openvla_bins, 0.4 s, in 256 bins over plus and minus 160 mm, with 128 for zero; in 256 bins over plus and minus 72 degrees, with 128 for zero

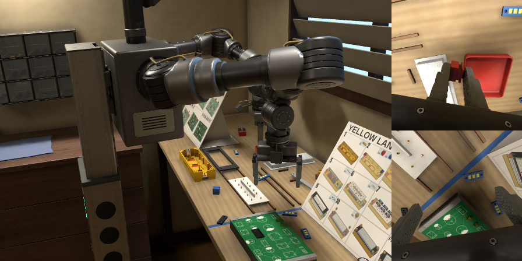R 240 151 1179, 6 94 32, 97 3 -25, 110. L 255 32 1569, 5 95 32, 14 -33 93, 20. Base. Camera 1415, -6 -95 -32

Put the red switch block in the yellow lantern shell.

128 128 128 128 128 128 255 128 128 128 128 128 128 1 118 128 129
